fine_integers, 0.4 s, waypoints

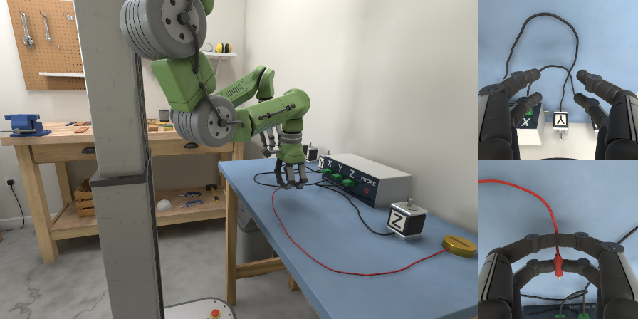R 345 -56 52, 5 3 -100, 0 100 3, 0, tips 19 -6 130, 18 4 131, -18 10 129, -18 -10 129. L 384 169 136, 20 -2 -98, 3 100 -1, 46, tips 19 31 146, 18 -31 146, -18 -31 147, -18 31 147. Base. Camera -14 -683 350, 28 92 -29, 96 -29 2
34458,-5595,5186,-66,30923,460,0,1874,-629,13030,1842,383,13064,-1842,986,12853,-1842,-1033,12862,38417,16886,13581,436,29376,-246,4620,1857,3110,14623,1842,-3110,14639,-1842,-3090,14653,-1842,3120,14681,0,0,0

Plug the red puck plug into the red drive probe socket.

40200,-8551,9786,-53,28588,1337,29,1785,2107,10353,1842,-3324,8782,-1842,-2600,9416,-1842,2621,9379,38359,16873,13607,436,29365,-235,4587,1859,3179,14620,1842,-3120,14641,-1842,-3139,14660,-1842,3110,14687,7,-1,-1
